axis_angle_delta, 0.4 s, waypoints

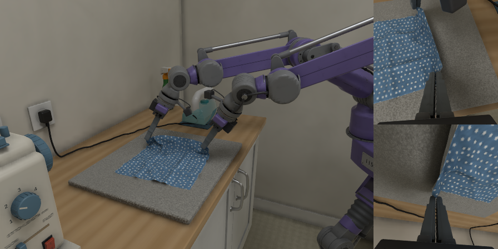R 755 -369 66, 45 -18 -87, 45 89 6, 2. L 591 -233 67, 31 -42 -85, -77 -63 3, 2. Camera 900 514 457, -29 -88 -37, -95 32 -2

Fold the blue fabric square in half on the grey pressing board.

right position: 3.0 3.7 4.5; rotation: -0.26 -0.85 0.45 11.4; gripper: 0.4
left position: 2.9 3.9 4.4; rotation: -0.79 0.61 -0.01 4.6; gripper: 0.3
